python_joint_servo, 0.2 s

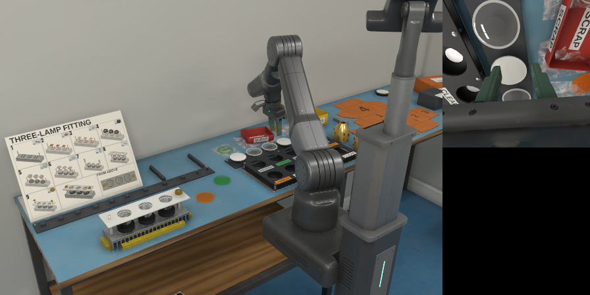R joints 20 57 65 -11 56 82, 617 -310 82, -1 -16 -99, 100 -10 0, 42. Torso joints 469. Base. Camera -808 946 975, 74 -50 -46, -56 -83 -1
arm.servo_j([0.351, 0.991, 1.139, -0.192, 0.972, 1.422])
arm.gripper.move(0.042)
torso.move(0.469)
base.move(0.000, 0.000, 0.000)

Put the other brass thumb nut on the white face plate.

arm.servo_j([0.420, 1.087, 0.948, -0.197, 1.040, 1.308])
